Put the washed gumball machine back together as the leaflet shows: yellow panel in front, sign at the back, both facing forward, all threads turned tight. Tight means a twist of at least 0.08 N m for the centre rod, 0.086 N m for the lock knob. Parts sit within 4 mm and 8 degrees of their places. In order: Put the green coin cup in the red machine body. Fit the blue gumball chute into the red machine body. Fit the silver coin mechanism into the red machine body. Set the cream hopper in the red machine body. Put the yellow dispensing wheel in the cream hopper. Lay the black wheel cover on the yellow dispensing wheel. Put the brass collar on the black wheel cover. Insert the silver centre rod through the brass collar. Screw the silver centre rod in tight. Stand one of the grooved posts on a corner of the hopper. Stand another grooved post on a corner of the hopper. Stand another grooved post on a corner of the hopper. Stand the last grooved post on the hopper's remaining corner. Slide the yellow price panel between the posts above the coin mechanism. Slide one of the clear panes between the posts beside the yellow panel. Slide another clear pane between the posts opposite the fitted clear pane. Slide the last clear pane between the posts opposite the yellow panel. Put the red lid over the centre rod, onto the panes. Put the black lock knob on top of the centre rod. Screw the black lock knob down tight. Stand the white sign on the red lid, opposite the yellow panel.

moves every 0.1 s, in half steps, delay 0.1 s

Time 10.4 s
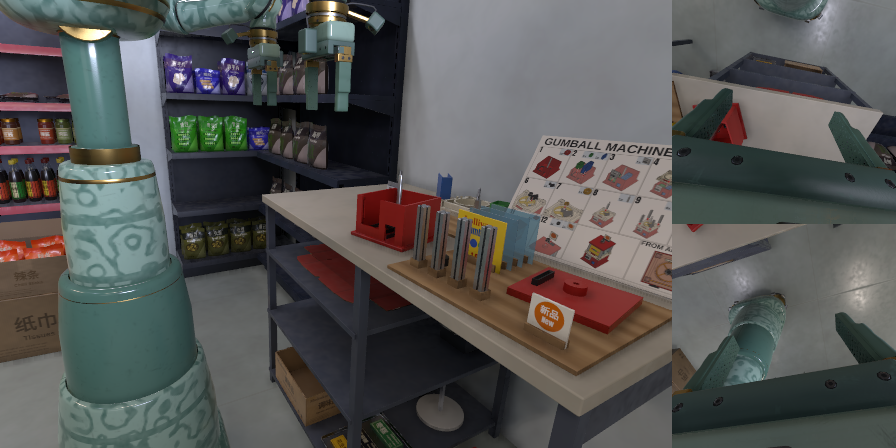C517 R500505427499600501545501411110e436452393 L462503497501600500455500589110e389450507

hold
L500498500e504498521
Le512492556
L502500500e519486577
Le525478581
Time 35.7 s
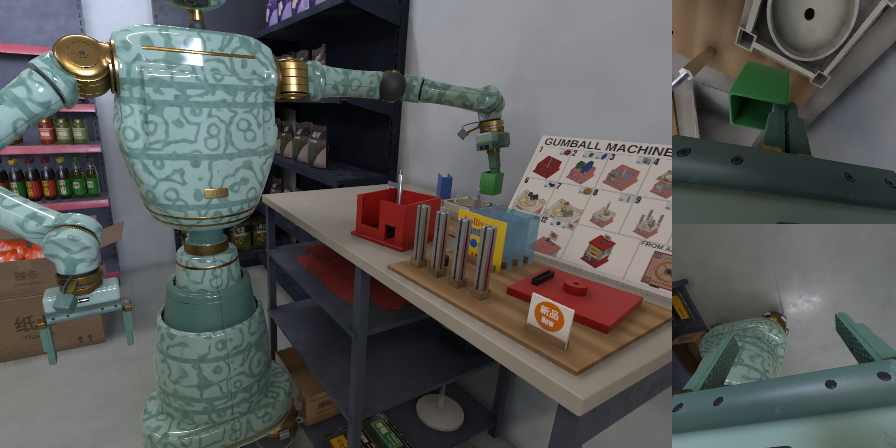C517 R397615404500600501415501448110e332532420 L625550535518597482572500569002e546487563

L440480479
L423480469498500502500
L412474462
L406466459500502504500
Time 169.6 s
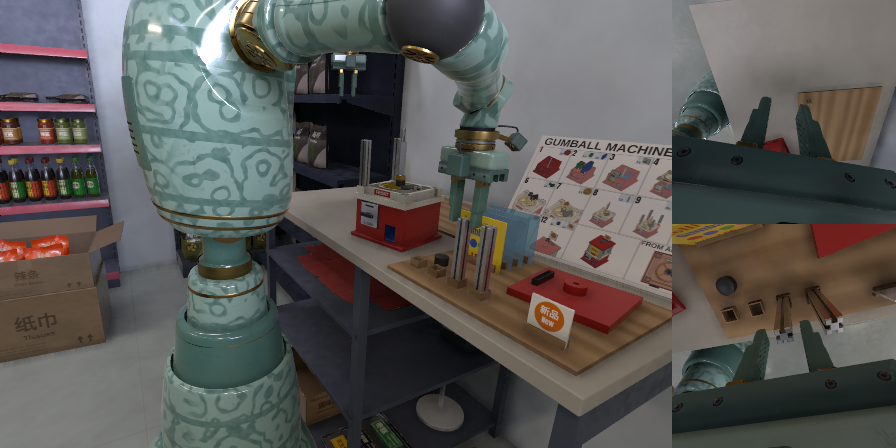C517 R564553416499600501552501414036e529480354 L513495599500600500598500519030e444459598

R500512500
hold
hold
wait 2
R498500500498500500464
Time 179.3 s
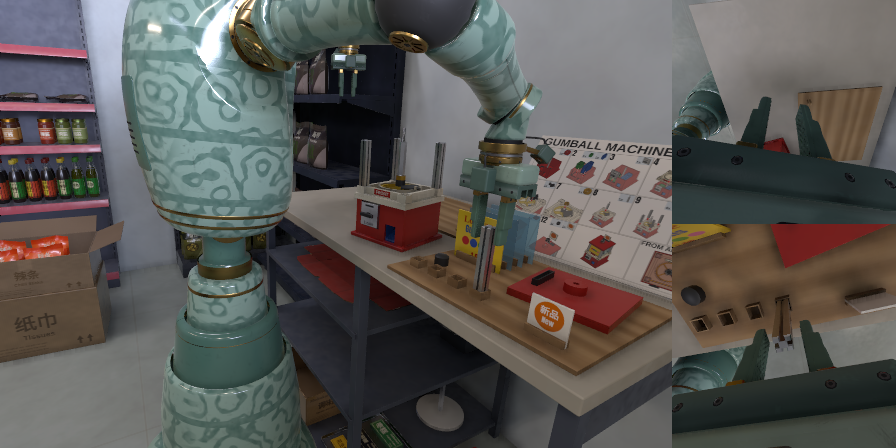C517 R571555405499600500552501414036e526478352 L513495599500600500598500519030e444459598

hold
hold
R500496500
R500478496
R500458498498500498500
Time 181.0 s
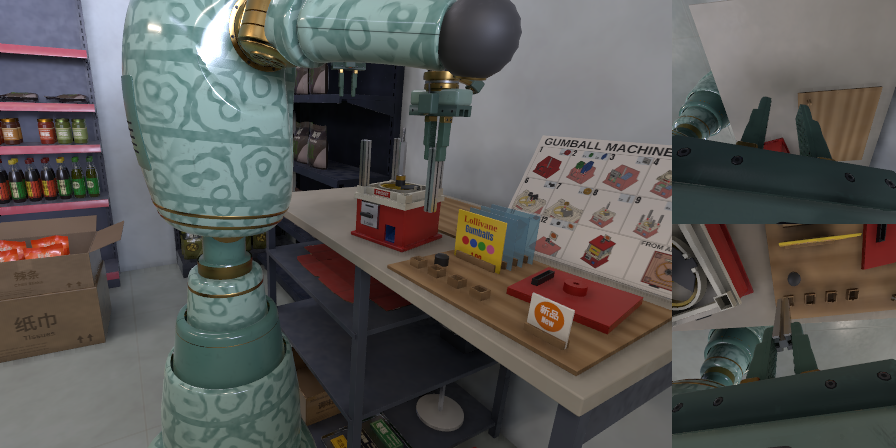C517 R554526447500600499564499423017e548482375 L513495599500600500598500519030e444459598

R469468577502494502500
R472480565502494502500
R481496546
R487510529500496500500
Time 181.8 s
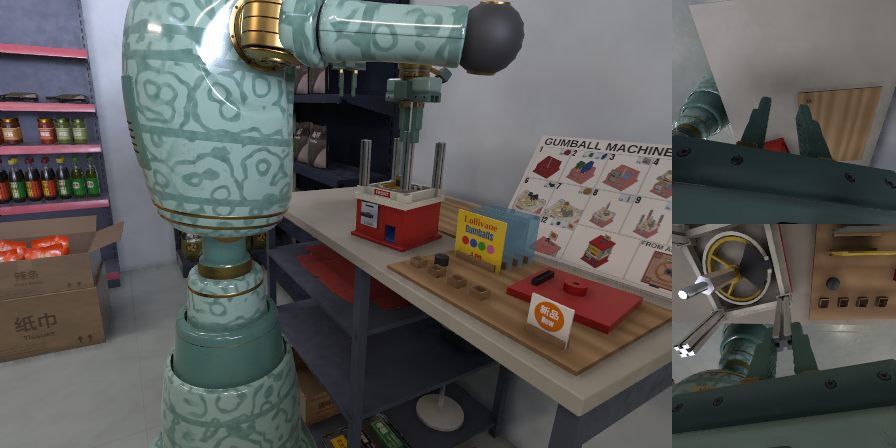C517 R545521467499600499569500428017e557479397 L513495599500600500598500519030e444459598

hold
hold
R498498498
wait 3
R500502498
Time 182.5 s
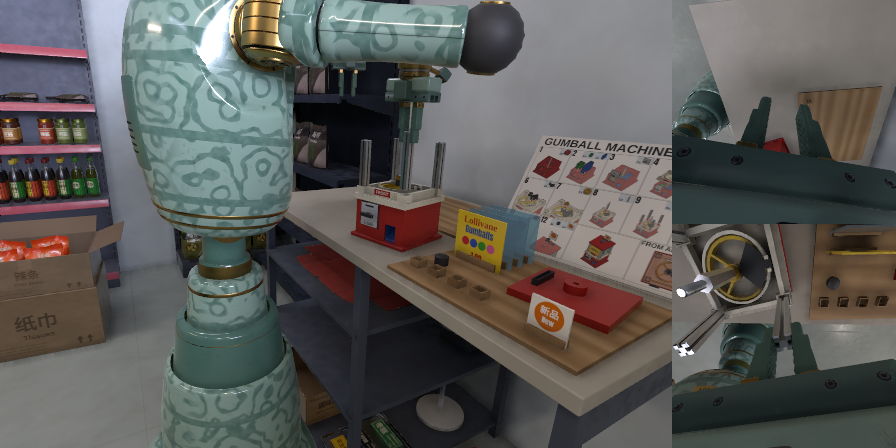C517 R545521467500600499569500428017e557479397 L513495599500600500598500519030e444459598

R500506498
R500510498
R500510498
R500510498
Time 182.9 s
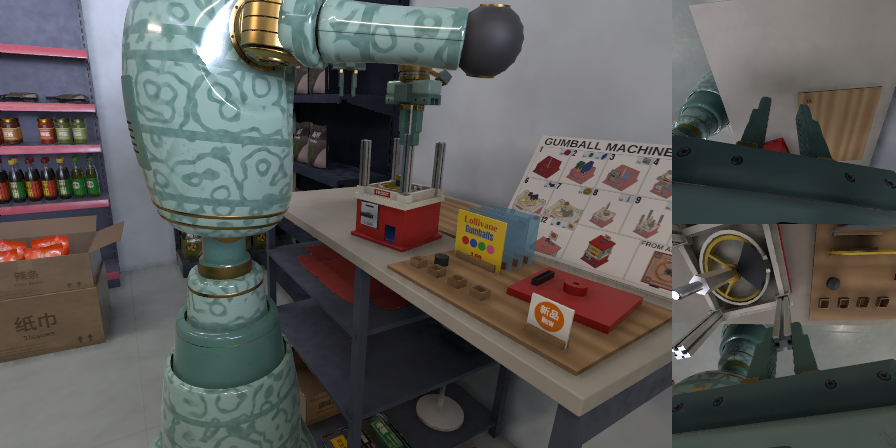C517 R545523467499600499569500428017e557480396 L513495599500600500598500519030e444459598

R500510500
R500510500502502498500
R498510500
R498510498500500500500
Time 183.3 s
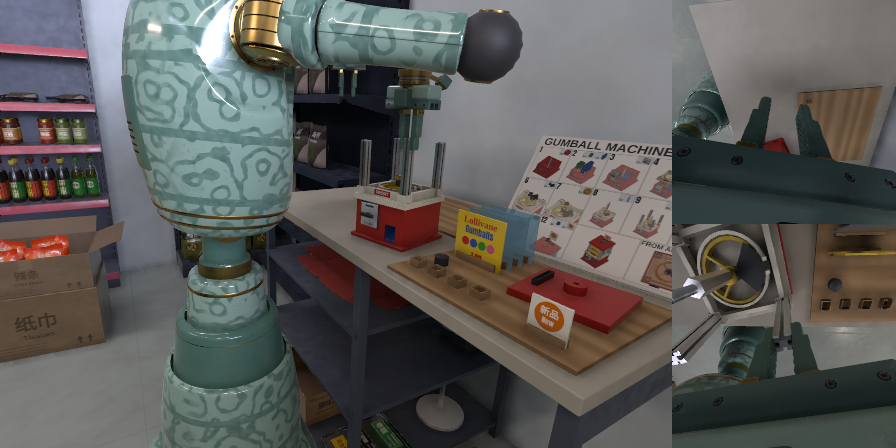C517 R545525467500600500569500427017e557482396 L513495599500600500598500519030e444459598

R500512498e498518502
R500512500498500500500e500516502
R498512500
R500508498
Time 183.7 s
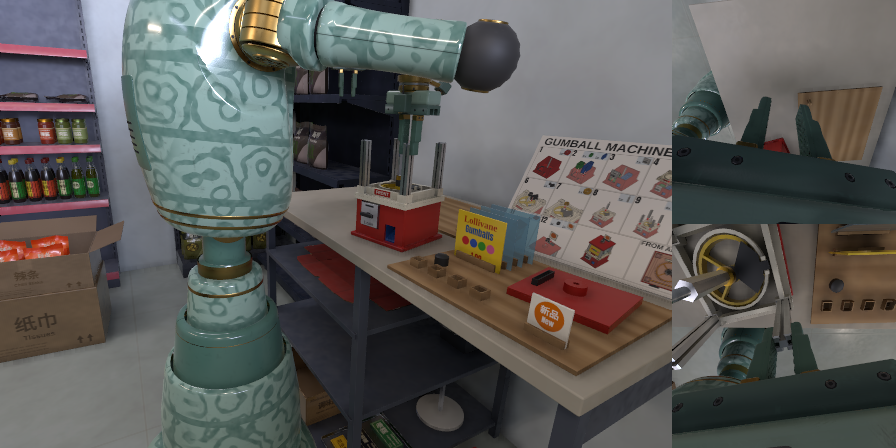C517 R545528467500600500569500427017e556485396 L513495599500600500598500519030e444459598

hold
R500502498
hold
hold
R500500500500500500500
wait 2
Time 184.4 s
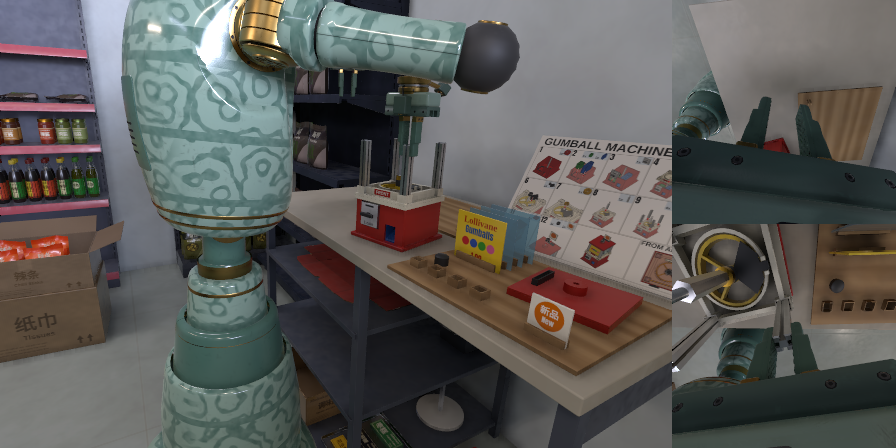C517 R545528467499600500569500427017e556485396 L513495599500600500598500519030e444459598

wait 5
R500500500500500500513
hold
hold
hold
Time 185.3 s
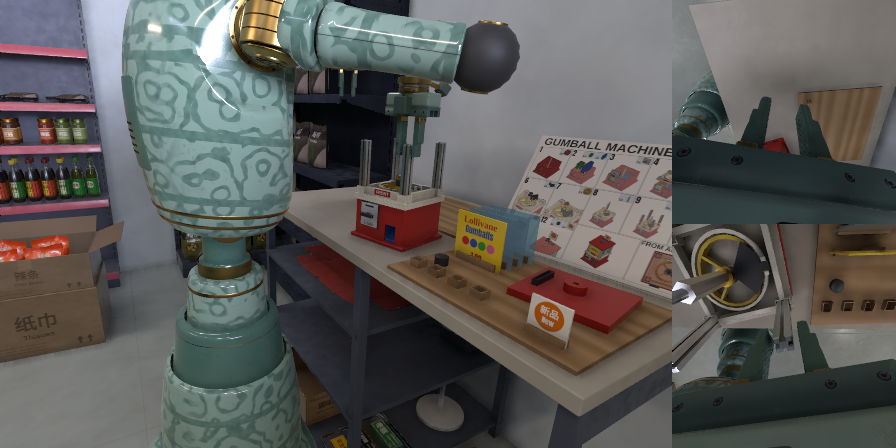C517 R545528467499600500569500427030e556485396 L513495599500600500598500519030e444459598

R498494500
R498478498
R502462496
R520456484502500500500
R542464471504494500500
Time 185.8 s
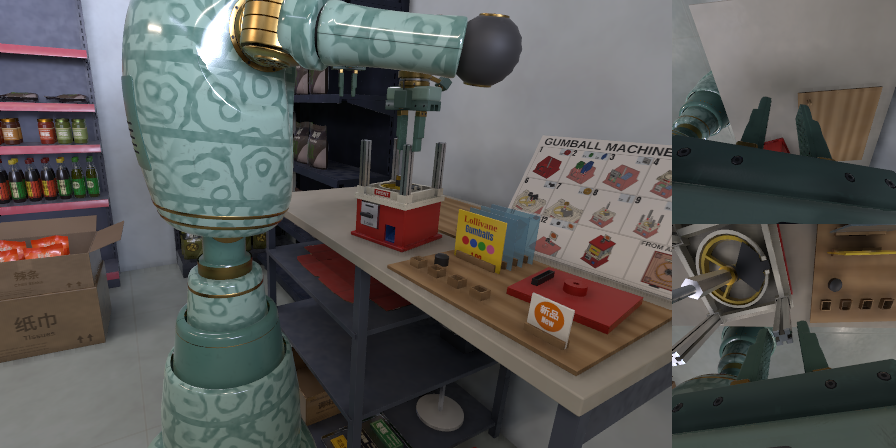C517 R546524467500600500569500427030e557482396 L513495599500600500598500519030e444459598

R557492460504470498500
R566522455504444496500
R570538454502432496500e475554459
R568540453500428496500e476554467
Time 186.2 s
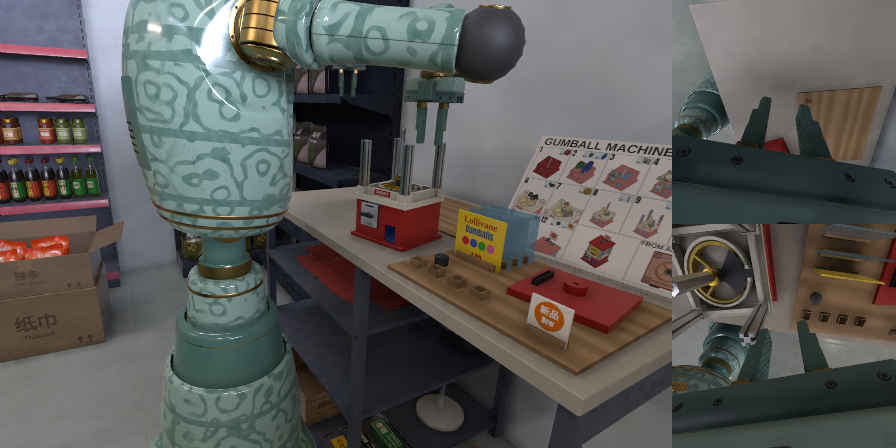C517 R557522459500600503582502443030e553484387 L513495599500600500598500519030e444459598

R566540453498428496500
R566542453496428496500
R563550457496428496500
R557556462496428498500
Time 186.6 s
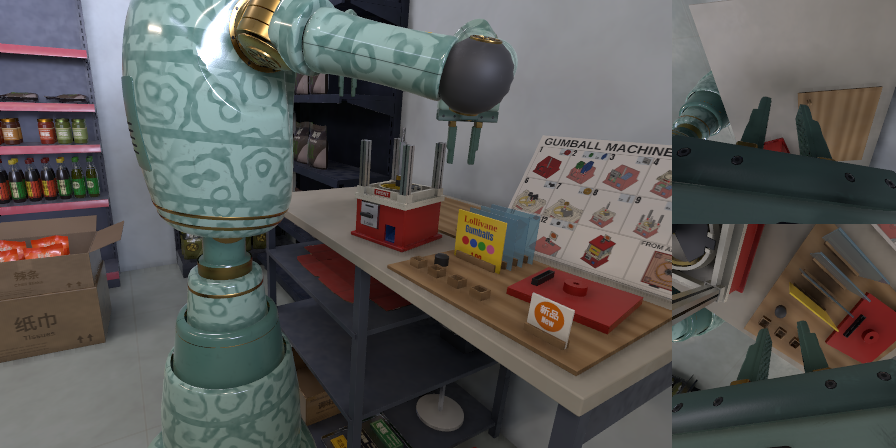C517 R571531450500600503600500493030e549493381 L513495599500600500598500519030e444459598

R542560471496434498500e481550504
R529558479496444498500e483550508
R516550488498456498500
R506538497498470500500
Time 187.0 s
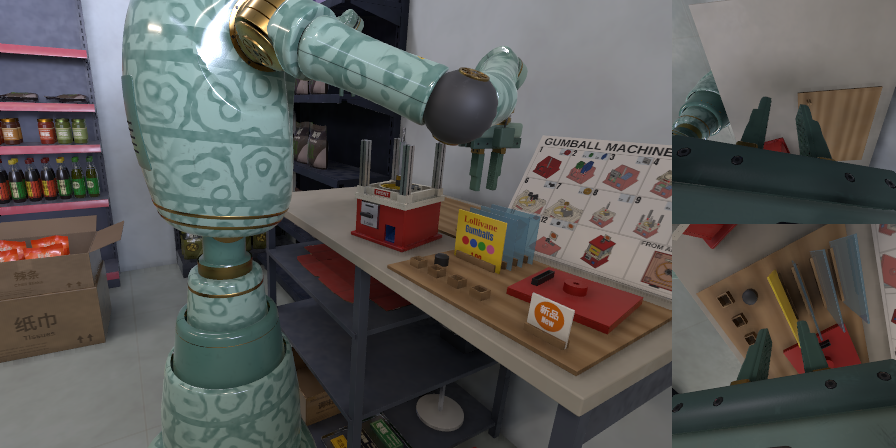C517 R581543443499600501592500539030e545503381 L513495599500600500598500519030e444459598

R502520500498484498500
R500506500500494498500
hold
R498498500
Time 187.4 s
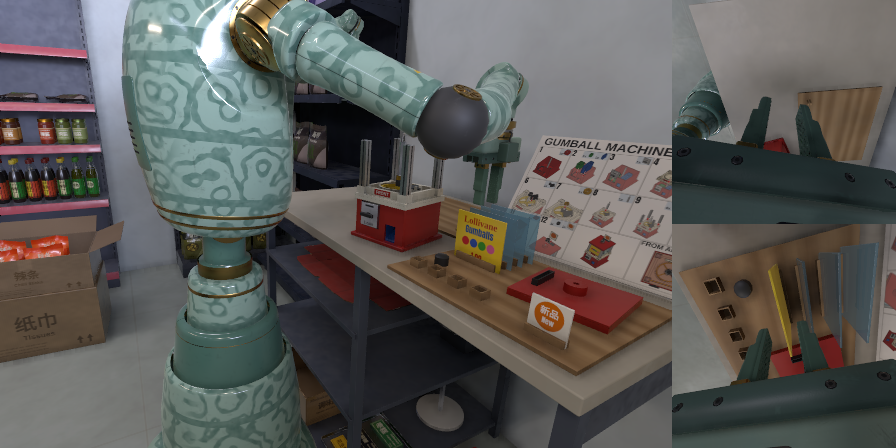C517 R582548442500600500585500553030e544507382 L513495599500600500598500519030e444459598

R498502502500500500490
R500514502
R500530504
R500542502500502500500
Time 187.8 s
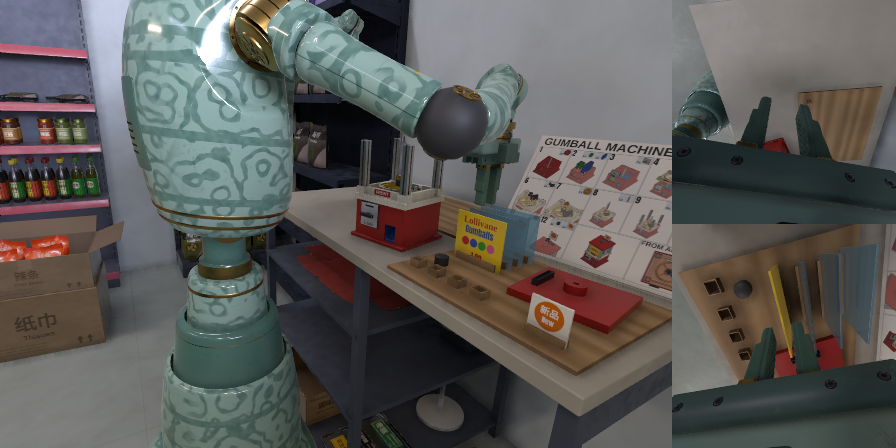C517 R582549443500600501585500553020e543508382 L513495599500600500598500519030e444459598

R498550500
R498548500
R500542500
R500532500
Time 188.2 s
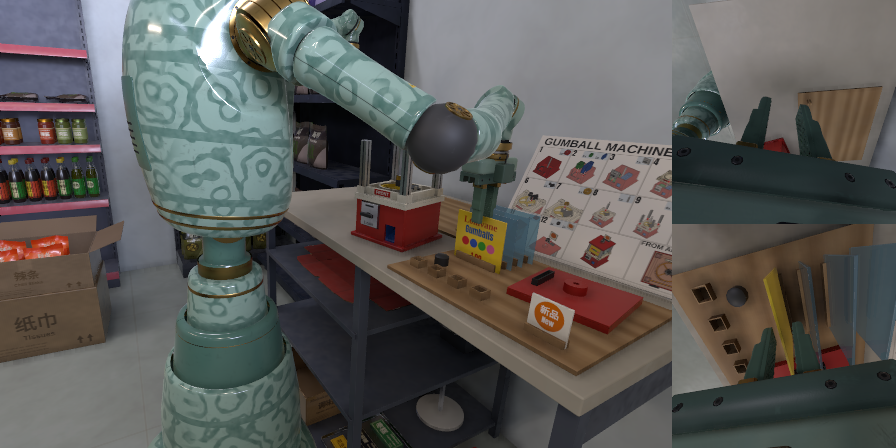C517 R582559443499600501585500552020e541513383 L513495599500600500598500519030e444459598

R498522500e491518507
hold
R500502500
R500500500
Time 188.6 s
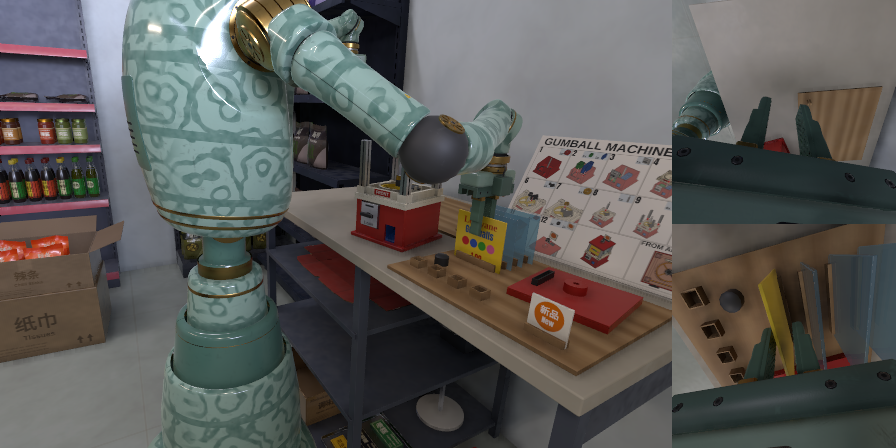C517 R582564443499600501585500552020e539516384 L513495599500600500598500519030e444459598

hold
R498498500500500500480
hold
hold
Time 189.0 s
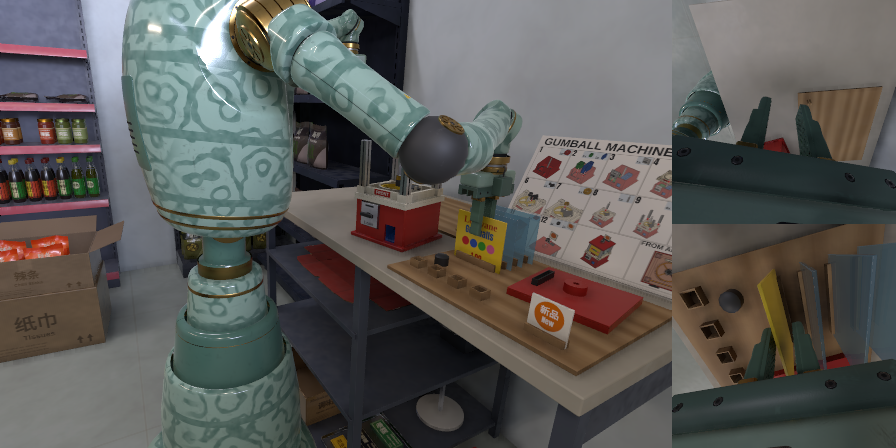C517 R582565443499600501586500552012e539516384 L513495599500600500598500519030e444459598

hold
R500496500
R500478500
R500454500
R500428500504496498500
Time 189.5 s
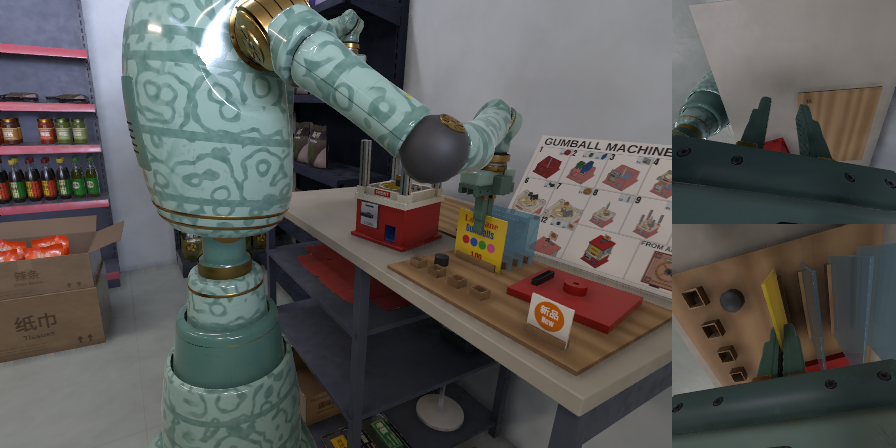C517 R582563443500600501586500552002e540515384 L513495599500600500598500519030e444459598

R500410502509494495500
R500396502513494495500
R500388502513494495500
R502384502513494495500e516446486
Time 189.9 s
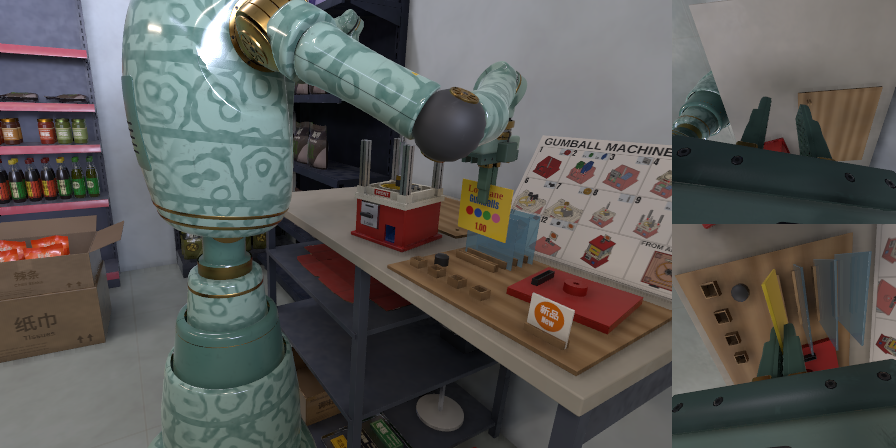C517 R582545443503600506584495554002e543506380 L513495599500600500598500519030e444459598

R500382504511494495500e517446492
R493384507508494499500e520442498
R484388512506494501500
R465400526506494503500
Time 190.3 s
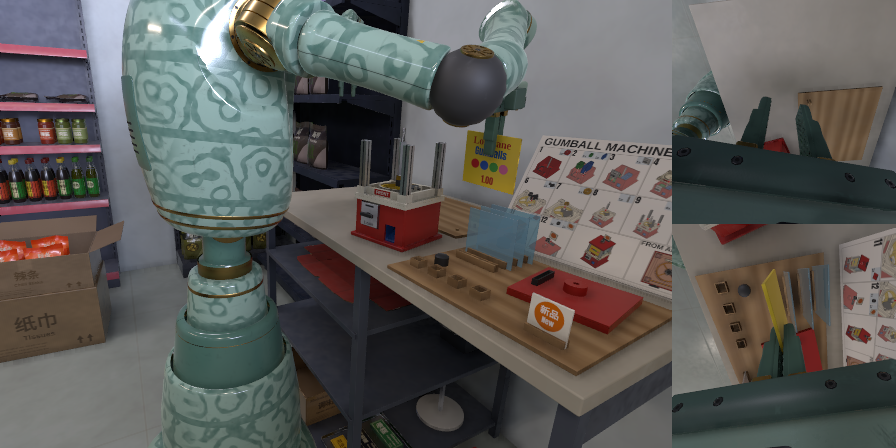C517 R582521444505599514581488557002e547494378 L513495599500600500598500519030e444459598

R443418542506492505500
R423444556503492506500e520450522
R412466564501492508500
R408478568497492510500
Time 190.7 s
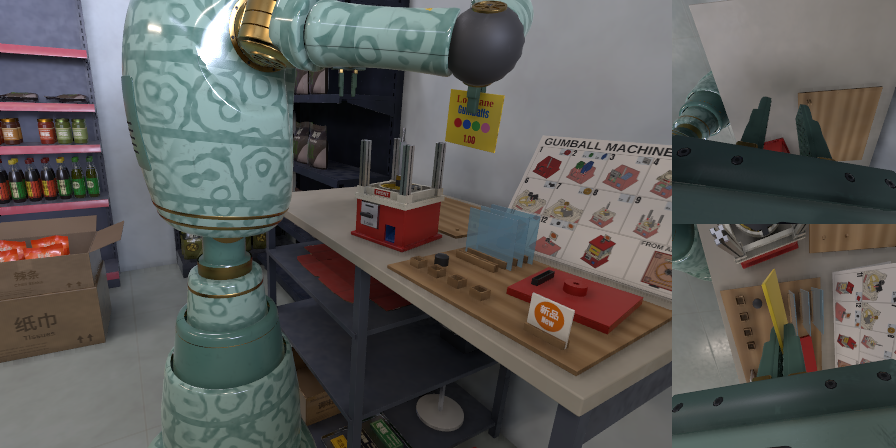C517 R571503452502599517578488561002e551482381 L513495599500600500598500519030e444459598

R406484568493494509500
R406486568489494507500
R408488566487492505500e523446577
R417494559490492503500e517454578
